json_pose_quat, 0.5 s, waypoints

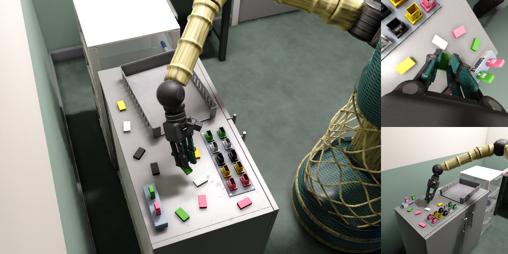R 864 -279 76, 13 47 -87, 97 12 20, 23. Base. Camera 1398 350 1264, -41 -47 -78, -77 64 2
{"arm": {"position": [0.864, -0.279, 0.076], "rotation": [0.107, -0.623, -0.741, -0.228], "gripper": 0.023}, "base": [0.000, 0.000, 0.000]}

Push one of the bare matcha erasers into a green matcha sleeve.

{"arm": {"position": [0.767, -0.289, 0.103], "rotation": [-0.109, -0.458, -0.876, -0.105], "gripper": 0.013}}
